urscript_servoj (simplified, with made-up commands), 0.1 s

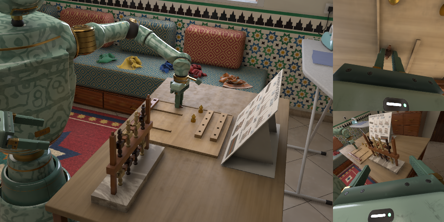R joints 89 76 -82 131 -69 27 -42, 462 -157 264, 36 88 -33, 93 -38 0, 110. L joints 106 108 -119 92 -114 79 -21, 268 622 25, 0 0 -100, 28 -96 0, 21. Torso joints 279. Base. Camera 1219 -505 752, -60 66 -46, 72 69 6
right: servoj([1.5475, 1.3226, -1.4271, 2.2808, -1.2003, 0.4701, -0.7287])
right: rq_move(0)
left: servoj([1.8492, 1.8919, -2.0769, 1.6144, -1.9883, 1.3751, -0.3739])
left: rq_move(207)
set_torso([0.279])
set_base([0.000, 0.000, 0.0000])

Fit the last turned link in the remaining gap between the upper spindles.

right: servoj([1.5474, 1.3232, -1.4275, 2.2808, -1.2012, 0.4692, -0.7282])
left: servoj([1.8508, 1.8871, -2.0920, 1.6097, -1.9808, 1.3556, -0.3667])
set_base([0.000, 0.000, 0.0001])
